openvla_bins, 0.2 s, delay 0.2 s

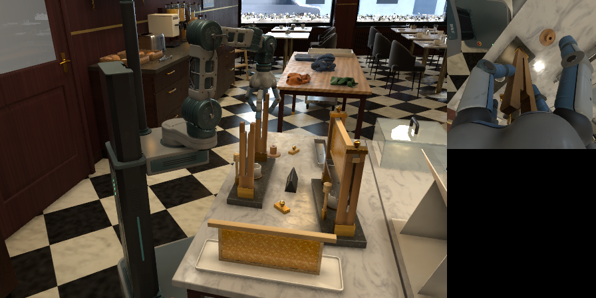R 161 -168 1465, 1 91 41, 97 10 -24, 43, tips 0 -29 156, 98 0 155, 0 34 157, -97 0 156. Base. Camera 712, -1 -91 -41

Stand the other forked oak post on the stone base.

128 130 131 128 128 128 45 128 128 128 128 128 128 128 128 128 128 128 128 128 128 128
